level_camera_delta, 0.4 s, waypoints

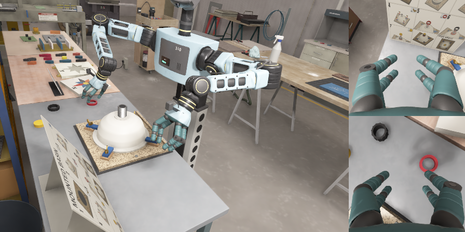R -366 624 1191, -42 90 8, 39 10 92, 70, tips 18 -43 131, 19 43 131, -19 43 131, -19 -43 131. L 24 481 650, -42 79 -45, -73 0 69, 38, tips 18 27 131, 19 -27 131, -19 -27 131, -19 27 130. Base. Camera 712, 7 50 86, 99 -13 0

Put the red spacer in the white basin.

R479530580519480524501t500500500i500500500m500501500r500500500 L500500500500500500499t500500500i500500500m500500500r500500500 B500500500
